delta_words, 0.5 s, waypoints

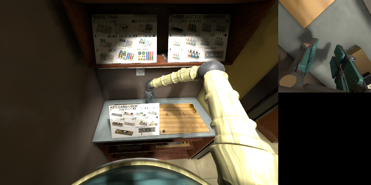R 108 751 725, 0 100 0, -80 0 -60, 39. Base. Camera 842, 0 65 76, 100 0 0

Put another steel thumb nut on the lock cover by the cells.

R right 130 down 11 near 45 ccw 32
